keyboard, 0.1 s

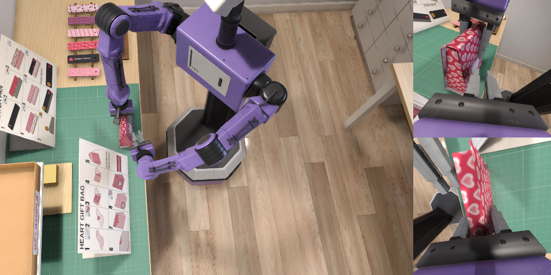R -227 1555 659, 2 98 -17, -99 0 -13, 40. L -167 1558 592, -31 41 86, 94 -3 35, 16. Base. Camera 1638, 8 93 35, 100 -9 0

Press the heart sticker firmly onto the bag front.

R> x4 L> a2 f5 w6 i2 q1 j2 x16
